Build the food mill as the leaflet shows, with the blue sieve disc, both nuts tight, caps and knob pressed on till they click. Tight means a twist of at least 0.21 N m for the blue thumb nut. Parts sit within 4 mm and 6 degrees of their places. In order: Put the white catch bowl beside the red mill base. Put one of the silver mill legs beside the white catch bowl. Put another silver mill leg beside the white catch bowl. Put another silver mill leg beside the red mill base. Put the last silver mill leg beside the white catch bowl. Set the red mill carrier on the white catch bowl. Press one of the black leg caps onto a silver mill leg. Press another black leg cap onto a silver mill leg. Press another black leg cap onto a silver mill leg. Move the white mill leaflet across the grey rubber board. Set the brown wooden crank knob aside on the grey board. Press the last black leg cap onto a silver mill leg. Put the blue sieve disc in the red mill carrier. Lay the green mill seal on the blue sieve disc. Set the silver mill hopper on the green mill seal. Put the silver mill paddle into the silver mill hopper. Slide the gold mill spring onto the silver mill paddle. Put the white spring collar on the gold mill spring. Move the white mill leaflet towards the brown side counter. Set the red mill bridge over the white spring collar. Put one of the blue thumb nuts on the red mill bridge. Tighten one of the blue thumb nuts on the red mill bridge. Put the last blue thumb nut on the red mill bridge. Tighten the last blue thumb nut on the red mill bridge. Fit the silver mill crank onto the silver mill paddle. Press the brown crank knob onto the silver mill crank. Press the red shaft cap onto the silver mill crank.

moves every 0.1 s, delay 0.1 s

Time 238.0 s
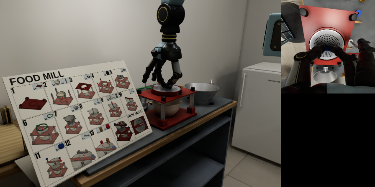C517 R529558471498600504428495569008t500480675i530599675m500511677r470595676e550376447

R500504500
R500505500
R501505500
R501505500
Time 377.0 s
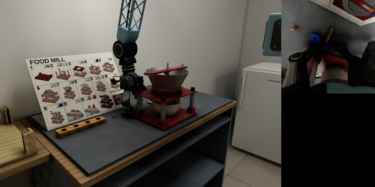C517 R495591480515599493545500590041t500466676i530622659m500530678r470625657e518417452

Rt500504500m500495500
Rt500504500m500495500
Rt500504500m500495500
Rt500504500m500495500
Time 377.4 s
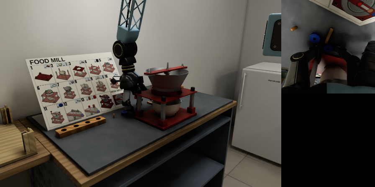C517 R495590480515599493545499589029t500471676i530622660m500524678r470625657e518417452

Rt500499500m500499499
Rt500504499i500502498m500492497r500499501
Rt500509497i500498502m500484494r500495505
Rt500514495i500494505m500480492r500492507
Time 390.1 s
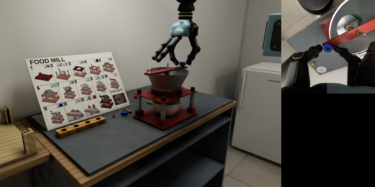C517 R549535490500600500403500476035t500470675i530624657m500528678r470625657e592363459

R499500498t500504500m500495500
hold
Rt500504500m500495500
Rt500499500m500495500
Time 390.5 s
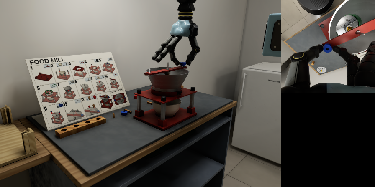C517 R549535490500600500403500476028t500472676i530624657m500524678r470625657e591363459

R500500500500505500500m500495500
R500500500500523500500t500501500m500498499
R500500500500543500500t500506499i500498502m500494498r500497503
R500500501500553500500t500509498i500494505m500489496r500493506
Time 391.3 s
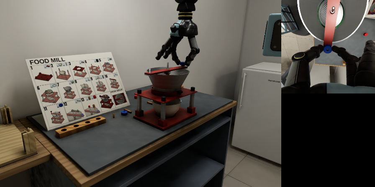C517 R549535490500600499440500580024t500474676i530615665m500521678r470615665e580362451

R501500500500554500500i500492505m500487495r500492505
R501500501501554500500i500492505r500492505
R500500501501555500500r500492505
R500500500500555500500i500493504r500492505
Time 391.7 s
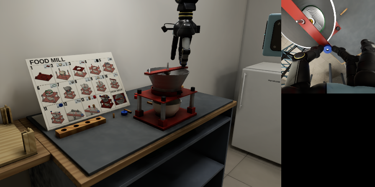C517 R549535490500600500520500598024t500474676i530606671m500521678r470605671e572362445

R500500500500554500500r500492504
R500500500500554500500
R500499499500554500500i500496502e482503487
R500499499500554500500r500496501
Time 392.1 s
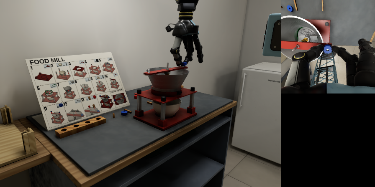C517 R549535490500600500586501552024t500474676i530600674m500521678r470597675e564364439

R500500499500554500500
R500501499500553500500
R500500499500552500500i500498501m500487496
R500500499500551500500
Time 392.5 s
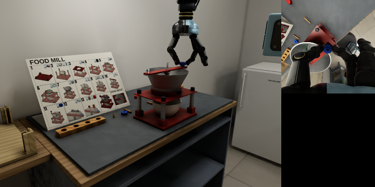C517 R550535490499600500596501473024t500474676i530598675m500521678r470594676e555366432

R499500499500550500500
R499500499500549500500
R500500499500549500500
R500501500500549500500
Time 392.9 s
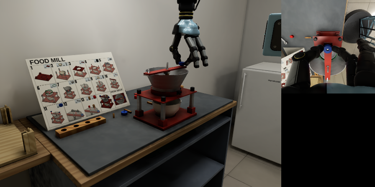C517 R550535490499600500551500414024t500474676i530597676m500521678r470594676e545370425

R499501500500548500500
R499500500500542500500
R500499500500524500500
R500500500
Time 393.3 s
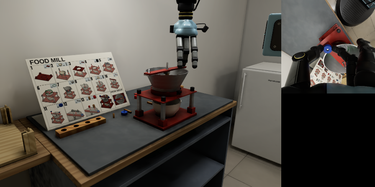C517 R549535490500600500496500400024t500474676i530597676m500521678r470594676e537375420

hold
hold
hold
Rt500505498m500492497
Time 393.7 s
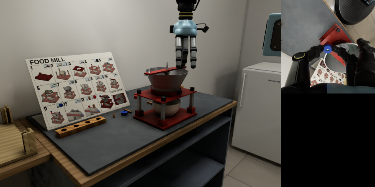C517 R549536490500600500496500400024t500474676i530597676m500521678r470594676e537375420

Rt500501500m500498500
Rt500499500m500501500
R500499500
Rt500499500m500501500
Rm500501500
Rt500496500i500503498m500505500r500504498
Rt500493500i500513492m500507500r500514493
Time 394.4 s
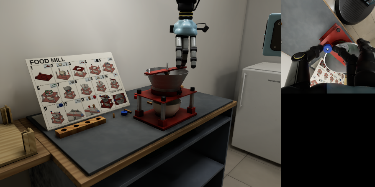C517 R549535490500600500496500400028t500472676i530597676m500523678r470594676e537375420

Rt500494500i500517490r500517491
Rt500498500i500516490r500520488
Ri500515490r500514491
Ri500511491r500511492
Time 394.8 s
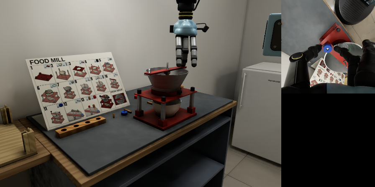C517 R549535490500600500496500400040t500466676i530614666m500530678r470614665e537375420

Ri500508493r500508494
Rr500506495
R500500500500494499500i500503498
R500499500500476499500
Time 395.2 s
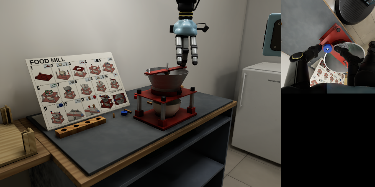C517 R549535490500600500497500400040t500467676i530623658m500530678r470624657e537375420

R500499500500460500500
R501499500500453500500r500502498
R500500501500451500500
R499500500500450500500r500503497
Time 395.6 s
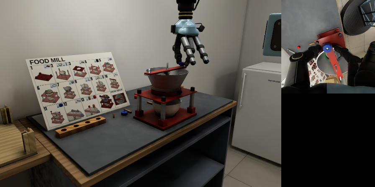C517 R550535490500600500554500416040t500467676i530625657m500530678r470623659e546370426

R500500500500450500500
R500499500500450500500
R500500500500449500500
R499500500500448500500
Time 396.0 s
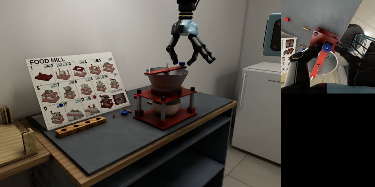C517 R549535490500600500595500468040t500467676i530625657m500530678r470622659e553367431

R500500500500447500500
R500499500500446500500
R501500500499446499500
R500500500499457500500
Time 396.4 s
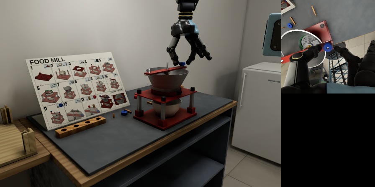C517 R549535490500600500583500556040t500467676i530625657m500530678r470622659e564363439

R500500500500478500500
R501499500
hold
hold
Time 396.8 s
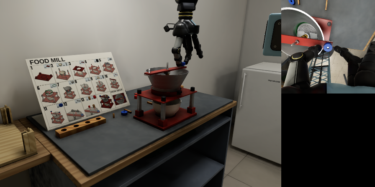C517 R549535490500600500562500578040t500467676i530625657m500530678r470622659e566363440

R500500500500478500500
R500500500500454500500
R500500500499445500500
R500500500499445500500
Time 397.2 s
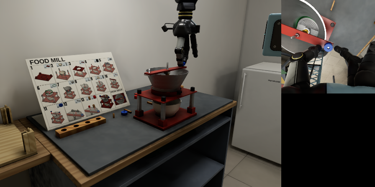C517 R549535490500600500523500597040t500467676i530625657m500530678r470622659e572362444

R500500500500446500500
R500500499500446500500
R500500500500446500500
R500500501500446500500
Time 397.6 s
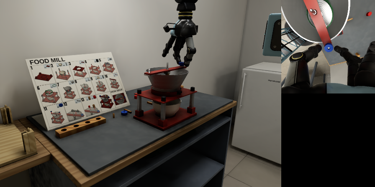C517 R549535490500600500444500583040t500467676i530625657m500530678r470622659e579362450

R500501500500446500500
R500502500500446500500
R500501500500446500500
R500500500499450500500e522504516
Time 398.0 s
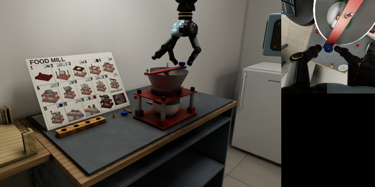C517 R549536490500600500401500514040t500467676i530625657m500530678r470622659e587363456

R501500500499469500500
R501500500500489500500
hold
hold
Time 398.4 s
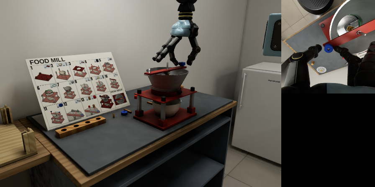C517 R549536490500600500403500475040t500467676i530625657m500530678r470622659e591363459

R499500501t500503500m500498500r500502498
R498500501500501500500t500506500m500494500
hold
R499499500500501500500t500506500m500494500r500503497
